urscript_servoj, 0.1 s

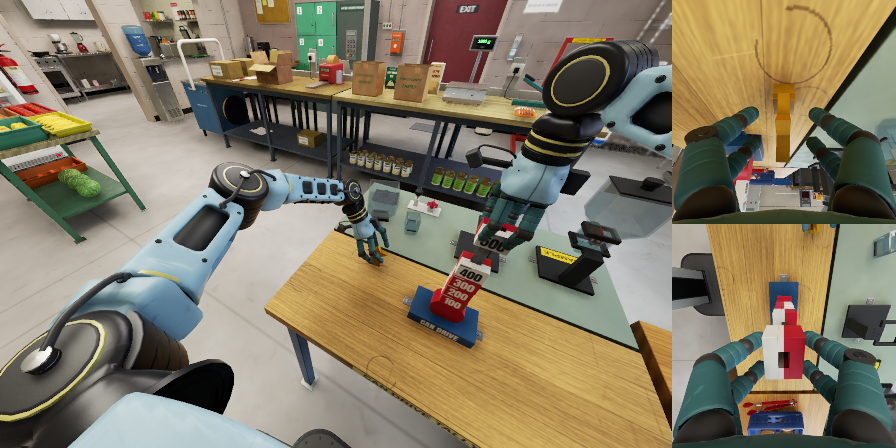R joints 113 14 -92 68 109 -101 54, 517 -46 1082, 1 1 -100, 100 2 1, 35, tips 18 -26 130, 19 26 131, -19 25 131, -19 -26 131. L joints 93 33 -123 58 -35 55 9, 601 177 814, 5 -53 -85, 99 11 -1, 50, tips 18 33 131, 19 -34 131, -19 -34 131, -19 34 131. Torso joints 636. Base. Camera 128 44 1344, 64 39 -66, 52 -86 0
servoj([1.9795, 0.2511, -1.6032, 1.1902, 1.9101, -1.7660, 0.9462]) # right
rq_move(174) # right
set_thumb([0.018, -0.026, 0.130]) # right
set_index([0.019, 0.026, 0.131]) # right
set_middle([-0.019, 0.025, 0.131]) # right
set_ring([-0.019, -0.026, 0.131]) # right
servoj([1.6232, 0.5740, -2.1470, 1.0188, -0.6026, 0.9647, 0.1502]) # left
rq_move(140) # left
set_thumb([0.018, 0.033, 0.131]) # left
set_index([0.019, -0.034, 0.131]) # left
set_middle([-0.019, -0.034, 0.131]) # left
set_ring([-0.019, 0.034, 0.131]) # left
set_torso([0.636])
set_base([0.000, 0.000, 0.0000])

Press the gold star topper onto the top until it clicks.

servoj([1.9589, 0.2639, -1.6068, 1.2129, 1.9035, -1.7462, 0.9535]) # right
rq_move(207) # right
set_thumb([0.018, -0.007, 0.124]) # right
set_index([0.019, -0.005, 0.118]) # right
set_middle([-0.019, -0.005, 0.118]) # right
set_ring([-0.019, 0.003, 0.119]) # right
servoj([1.6084, 0.5737, -2.1491, 1.0222, -0.6083, 0.9392, 0.1504]) # left
rq_move(160) # left
set_thumb([0.018, 0.028, 0.131]) # left
set_index([0.019, -0.029, 0.131]) # left
set_middle([-0.019, -0.029, 0.131]) # left
set_ring([-0.019, 0.029, 0.131]) # left
